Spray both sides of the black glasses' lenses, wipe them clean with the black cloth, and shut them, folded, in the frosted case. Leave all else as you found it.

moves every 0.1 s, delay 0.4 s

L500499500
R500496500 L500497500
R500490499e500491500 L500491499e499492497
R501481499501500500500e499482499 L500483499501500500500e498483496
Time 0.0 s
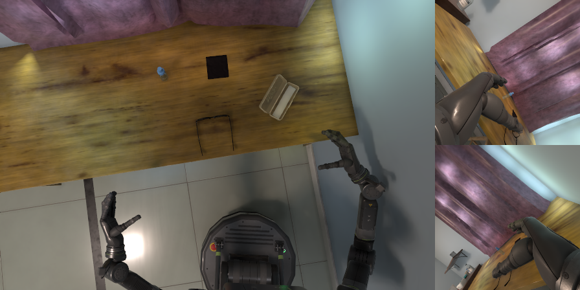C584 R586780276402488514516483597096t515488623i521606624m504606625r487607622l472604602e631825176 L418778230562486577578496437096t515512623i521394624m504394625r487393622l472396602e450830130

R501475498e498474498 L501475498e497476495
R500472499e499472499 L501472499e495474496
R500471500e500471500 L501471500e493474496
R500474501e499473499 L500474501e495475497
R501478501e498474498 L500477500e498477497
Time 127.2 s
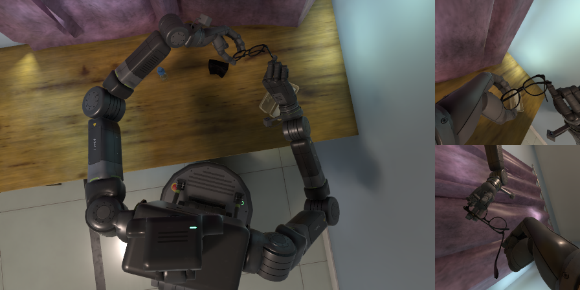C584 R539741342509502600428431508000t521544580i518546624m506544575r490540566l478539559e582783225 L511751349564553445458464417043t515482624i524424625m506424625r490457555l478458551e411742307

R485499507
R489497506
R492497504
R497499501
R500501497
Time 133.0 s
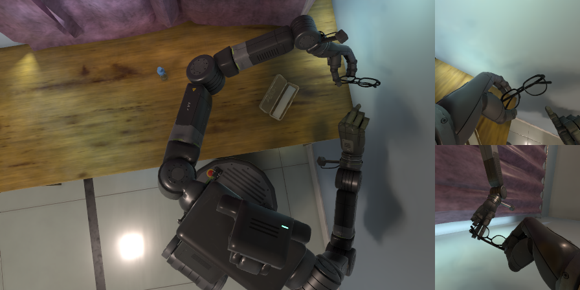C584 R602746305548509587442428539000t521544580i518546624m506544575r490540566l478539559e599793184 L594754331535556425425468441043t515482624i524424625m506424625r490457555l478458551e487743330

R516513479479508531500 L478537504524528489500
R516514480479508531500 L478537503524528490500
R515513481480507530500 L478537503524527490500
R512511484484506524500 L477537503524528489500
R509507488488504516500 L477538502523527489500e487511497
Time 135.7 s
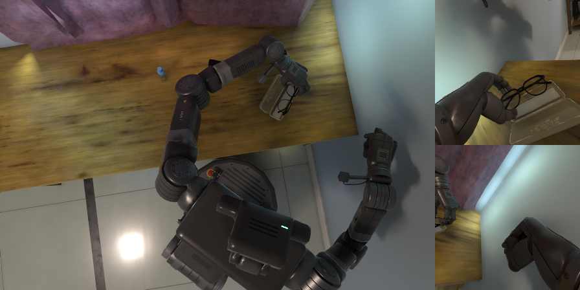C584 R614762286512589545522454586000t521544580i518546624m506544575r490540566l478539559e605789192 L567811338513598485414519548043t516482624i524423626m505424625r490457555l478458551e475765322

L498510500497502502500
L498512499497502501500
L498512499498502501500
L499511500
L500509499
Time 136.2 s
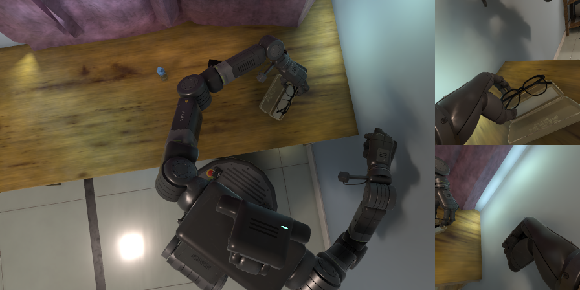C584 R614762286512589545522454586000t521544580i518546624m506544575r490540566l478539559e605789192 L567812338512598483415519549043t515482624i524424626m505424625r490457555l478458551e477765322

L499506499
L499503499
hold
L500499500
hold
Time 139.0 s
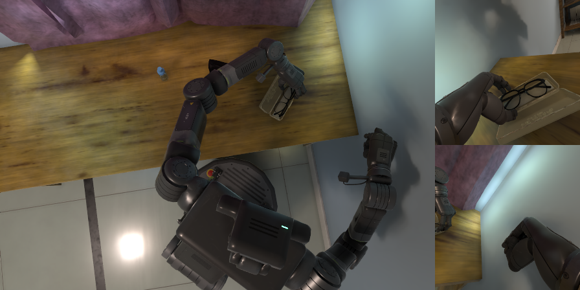C584 R614762286512589545522454586000t521544580i518546624m506544575r490540566l478539559e605789192 L566821338509597480416519551047t515484624i524422626m506421625r490457555l478458551e481767320

Lr500501504
Ll500500504
Lr500500502l500500502
L500494500r500500502
L500488500r500500502l501500501
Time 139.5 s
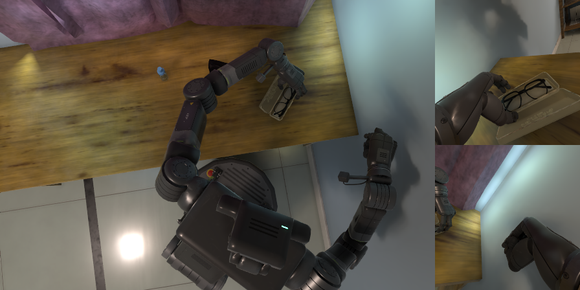C584 R614762286512589545522454586000t521544580i518546624m506544575r490540566l478539559e605789192 L566821338509597479416519551056t515489624i524417626m506418625r490459561l478461556e481767320

L499482500r500500502
L499479499r500500502
L499474499
L499471499
L499477499
hold
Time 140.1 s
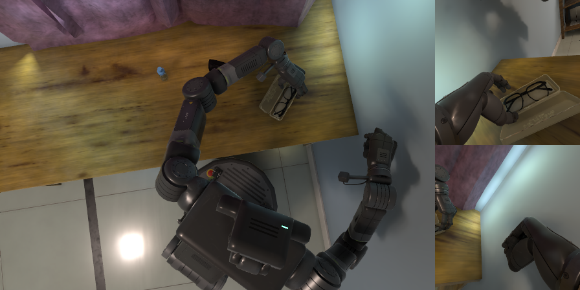C584 R614762286512589545522454586000t521544580i518546624m506544575r490540566l478539559e605789192 L566818338509597480416519551057t515489624i524417626m507418625r490460565l479461559e480766321

hold
L500499500
hold
hold
hold
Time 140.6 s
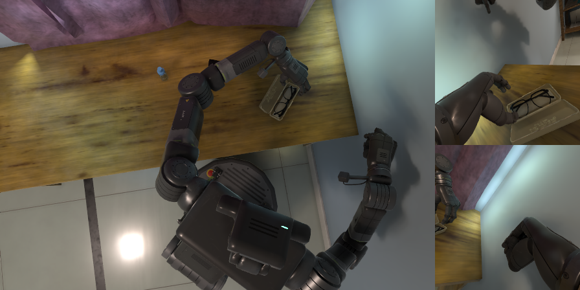C584 R614762286512589545522454586000t521544580i518546624m506544575r490540566l478539559e605789192 L566807338509597480416519551057t515489624i524417626m507418625r490460566l479461559e478763323

L499499499t500508500i500490498m500495499r500500502
Lt498524498i499473493m499480497r499496520l501502508
Lt500538489i498462487m498468492r496468545l498490534
Lt499535484i498466484m498462486r495428541l493452544
Lt499523485i498479487r497416515l489418516
Lt501511490i499491493m499486492r501442493l492427489
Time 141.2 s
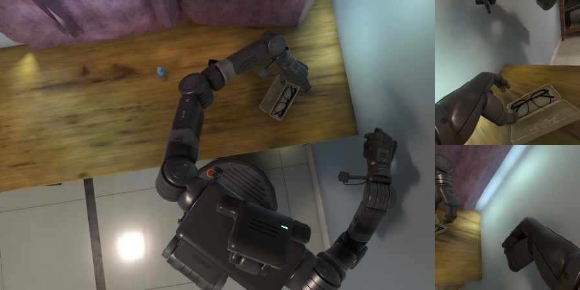C584 R614762286512589545522454586000t521544580i518546624m506544575r490540566l478539559e605789192 L566807338509597480416519551060t515491624i524415625m507417625r490460567l479461559e478763323

Lm499494495
Lr502493495l500489489
L497499497502500501500t500495505i500503504m500504504r501504504l503503504
L489500492509500506500t500489509i500509508m500511509r500511509l503508508
L481502487515499510500t500489509i500512510m500511509r500511509l502508508
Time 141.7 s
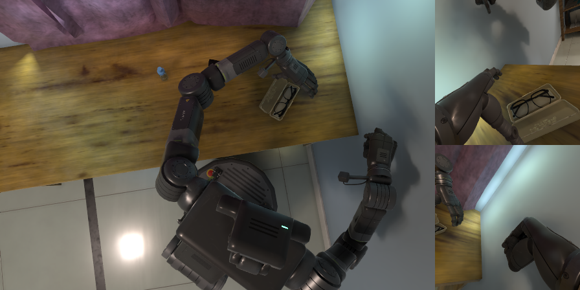C584 R614762286512589545522454586000t521544580i518546624m506544575r490540566l478539559e605789192 L566808338509597479416519551096t514536607i521371607m504372610r487373607l469381590e478763323

L477502484518499512500t500494505i500503502m500501500r500504503l501503503
L479502485516499511500t500505497i500501500m500499500r500501500l500499499
L488501491510500507500t500502498i500503502m500502502r500501501l500501501
L495500497t500500499
Lt500497502
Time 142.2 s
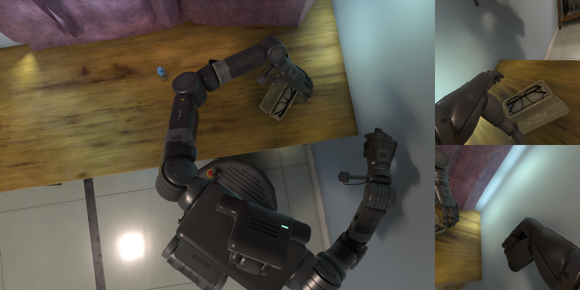C584 R614762286512589545522454586000t521544580i518546624m506544575r490540566l478539559e605789192 L561808336500600493414504551096t515526615i521380616m504381617r488381614l472384593e473763324

Lt500496503i500502501
L500499499t501500500m500501500r500501501
L499505499t500497502i500501501m500502501r500502501l500501501
L498514498i500501501r500503502l500502502e499503498
L497521498t500500499m500500501r500502501l500500501e499505497
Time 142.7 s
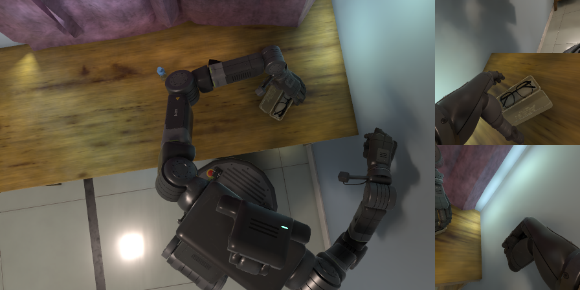C584 R614762286512589545522454586000t521544580i518546624m506544575r490540566l478539559e605789192 L556809333492600505415490551096t515527614i521383617m504382619r488382615l472385594e467761325

L498523499t500497502i500503502m500502502r500502501l500502502
L499520499499501499500t500497501i500502501m500501500
L500516500499501498500t500501500m500502501
L500513499499500498500t500497501i500501500m500502501r500501501l500501501
L499512499499500498500t500498501i500503501r500505503l500505504
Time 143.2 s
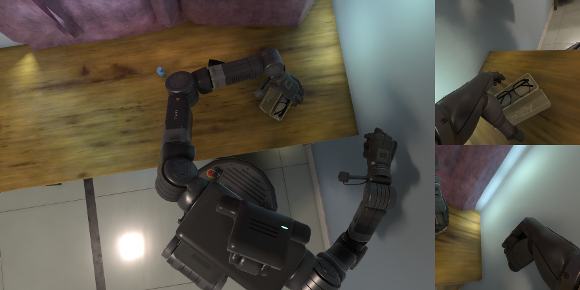C584 R614762286512589545522454586000t521544580i518546624m506544575r490540566l478539559e605789192 L556815333492600505415491551096t515524616i521385619m504383620r488384617l472387596e467762324

L500507499500500499500t500501499i500499500m500501500r500503502
L501502499t500497502i500503502m500505503r500505503l500505503
L502496498502500502500i500503502
L503494497503500505500i500505503m500504503r500504502l500502501
L503494497504500506500t500494503i500505503m500504502l500501501
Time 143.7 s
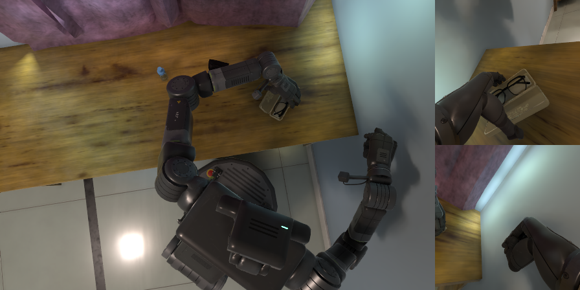C584 R614762286512589545522454586000t521544580i518546624m506544575r490540566l478539559e605789192 L556823333494600503415494552096t515520618i521388620m504387621r488388619l472391599e467766322

L503495497504500507500i500505503m500504501r500503500l500502501
L503495497504500507500t500495502i500505502m500505500r500504500l500502501
L504495497504500506500t500497501i500502501m500501500r499505500l500503502
L504496497504500506500t501492502i500503501m500501501
L504496497504500506500
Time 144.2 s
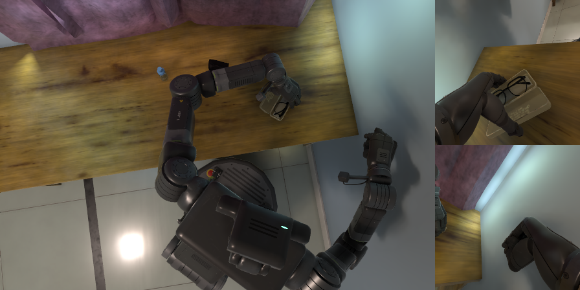C584 R614762286512589545522454586000t521544580i518546624m506544575r490540566l478539559e605789192 L557822332488599507415486551096t515516621i521392623m504393625r488393622l472395602e470765323

L504496497504500507500t500491503i500505502m500503501r500502500l501502501
L504497496504500507500t500488504i500508502m500508500r500506500l501505503
L505497496504500507500r500506500
L505497496504500507500i500505501m500505500
L505498496504500507500t500490503m500502500
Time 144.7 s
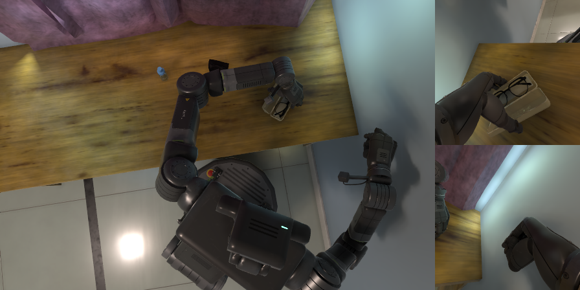C584 R614762286512589545522454586000t521544580i518546624m506544575r490540566l478539559e605789192 L559820331478597513417475550096t515512622i521396625m504395626r487398621l472399604e476763324

L505498496505500507500
L504499496505500507500t500491502
L505498496505500507500i500502500m500502500r500501500l499499500
L506498495505500508500i500503500
L508499494506500510500t500494501i500503500m500502500r500502500
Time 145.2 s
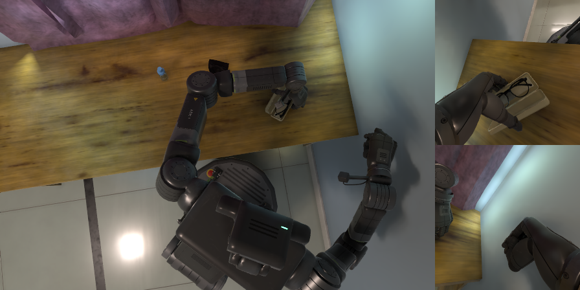C584 R614762286512589545522454586000t521544580i518546624m506544575r490540566l478539559e605789192 L561818330465591521422460548093t515509624i521401626m504401626r487405621l473405607e484760324

L508499495t500494501i500503500m500502500l500501500
L507499495501500502500i500503500m500502500r500502500
L505498496499500498500t500496501m500502500r500502500l500502501
L505497496498500496500t500498500i500501500
L506499495496500493500i500501500m500501500
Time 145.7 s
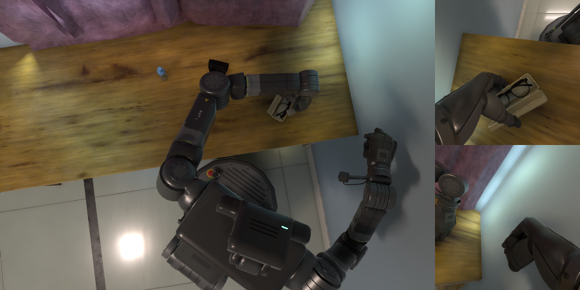C584 R614762286512589545522454586000t521544580i518546624m506544575r490540566l478539559e605789192 L563817329454584528428446543085t515503625i521404626m504403626r487406621l472405607e493758322

L508502494494500490500r500501500
L508504494494500490500t500499500i500501500m500501500l500501500
L506504496496500493500t500498500i500502500m500502500r500502500
L502503498498500496500t500497500
hold
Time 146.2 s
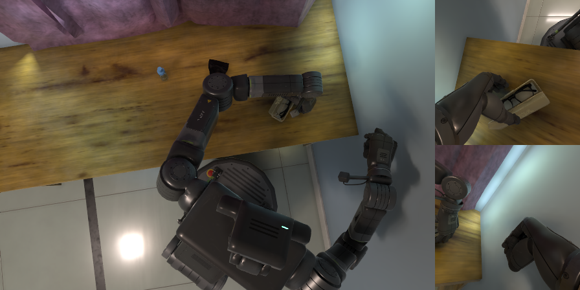C584 R615762286512589545522454586000t521544580i518546624m506544575r490540566l478539559e605789192 L567817326457587526426450545076t515498626i521407626m504405626r487408621l472407608e496758321

Lt500498500i500501500m500502500r500501500l500501501
Li500502500r500502500
Lt500499500l501502501
Lt500498500m500501500
Lt500509498i500497499r500501500
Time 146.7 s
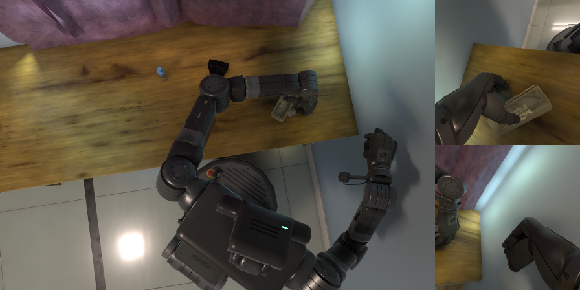C584 R615762286512589545522454586000t521544580i518546624m506544575r490540566l478539559e605789192 L570819324465591521422459547072t515495626i521409626m504407626r487410621l472408608e493761321

Lt500504498i500503499m500506499r500506500l500506500
L499500499t500497499i500509500m500511500r500512500l500511500
Lt500490500i500512500m500512500r500512500l500511500
Lt500488500i501512500m500512500r500505500l500504500
Lt500489500i500505500m500505500r500505500l500505500
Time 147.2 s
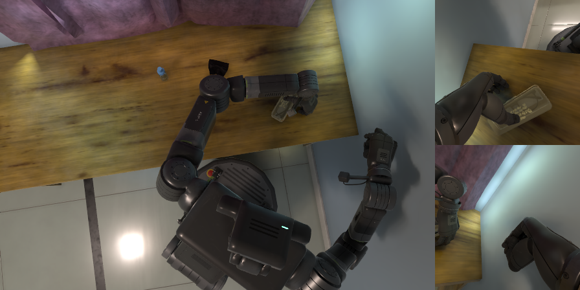C584 R615762286512589545522454586000t521544580i518546624m506544575r490540566l478539559e605789192 L570819324465591521422459547070t515495626i521411626m504409626r487412621l473410609e493761321

Lt500490500i500505500m500505500
Lt500499500m500502500
L499499500t501489498i500509499m500506499
L499501500t500496500i500502500m500501500
L499502500t501490498i500504499m500503499
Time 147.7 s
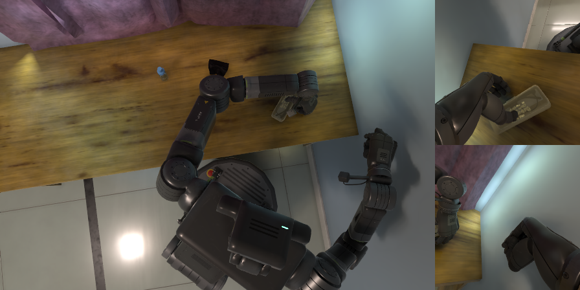C584 R615762286512589545522454586000t521544580i518546624m506544575r490540566l478539559e605789192 L570820324465591521422459547047t515486625i521424625m504425625r487424621l473422609e493761320

L499503499t500500501i500497500m500499500
L498505500
L498506500
L497507501t500498500
L498499501
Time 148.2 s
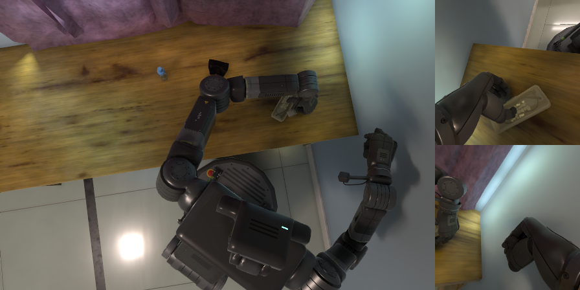C584 R614762285512589545522454586000t521544580i518546624m506544575r490540566l478539559e605789192 L570820324465591522422459547034t515479624i521431625m504429625r487427621l473425609e493761320

Lt500496499
hold
Lt500497499
hold
Lt499497500
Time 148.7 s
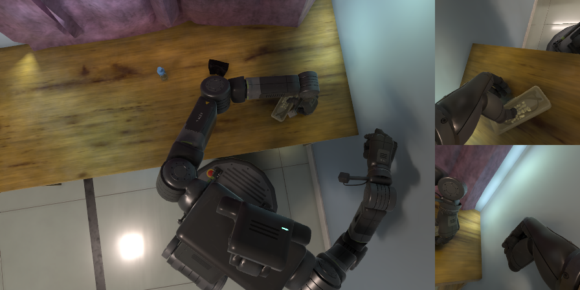C584 R615762285512589545522454586000t521544580i518546624m506544575r490540566l478539559e605789192 L570820324464591522422458547038t515481625i521428625m504428625r487427621l473425609e494761320

L498499499
L498495500
L498488500t500503500i500495500m500495500r500495500l500495500
L497478498500499498500t500511500i500490500m500489500r500490500l500493500
L493469495499496496500t500517500i500485500m500485500r500486500l500485500
L484461491499492491500t500519500i500483500m500483500r500484500l500485498
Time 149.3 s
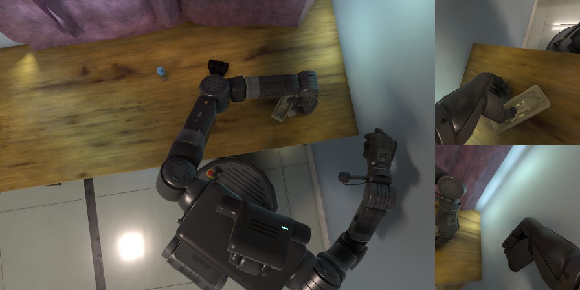C584 R615762286512589545522454586000t521544580i518546624m506544575r490540566l478539559e605789192 L570820324465591522422459547035t514478624i521428625m504428625r487427621l473425609e493761320

L477456488499489487500t501518500i500483500m500483500r500483500l500486496
L473453485498486485500t501513500i500490500m500488500l500492497
L474456484498486486500i500494500r500493500l499493497
L480467487498490489500
L487479491499494493500m500499500
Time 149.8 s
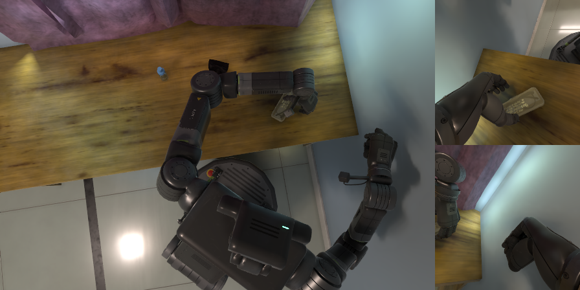C584 R615762286512589545522454586000t521544580i518546624m506544575r490540566l478539559e605789192 L566807322471594519416466542072t514496625i521409625m504410625r487410622l473409608e487759324

L494489496499497497500
hold
hold
hold
hold
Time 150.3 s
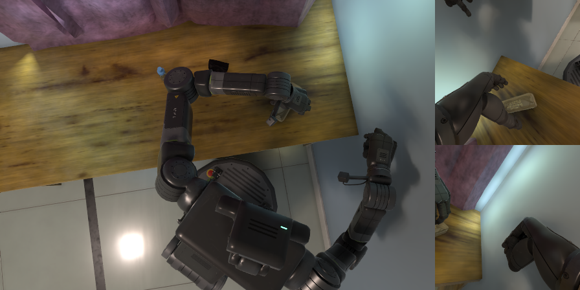C584 R614762286512589545522454586000t521544580i518546624m506544575r490540566l478539559e605789192 L557790316487598513405484527091t515506624i521400625m504400625r487400622l472400605e467758326

hold
hold
hold
hold
hold
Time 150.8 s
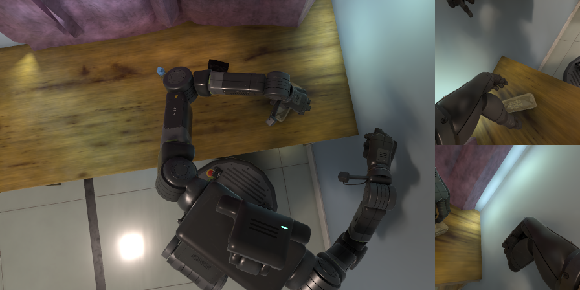C584 R614762286512589545522454586000t521544580i518546624m506544575r490540566l478539559e605789192 L557790316487598512405484526091t515506624i521400625m504400625r487400622l472400605e467758326

hold
hold
hold
hold
hold
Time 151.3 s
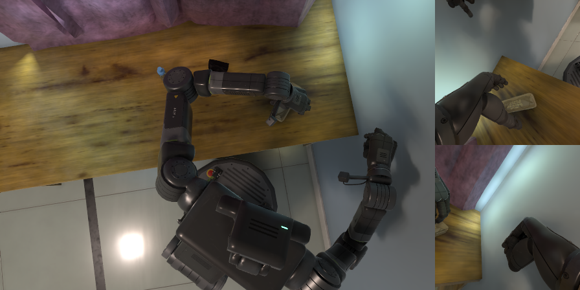C584 R614762286512589545522454586000t521544580i518546624m506544575r490540566l478539559e605789192 L557790316487598512405484526091t515506624i521400625m504400625r487400622l472400605e467758326

done
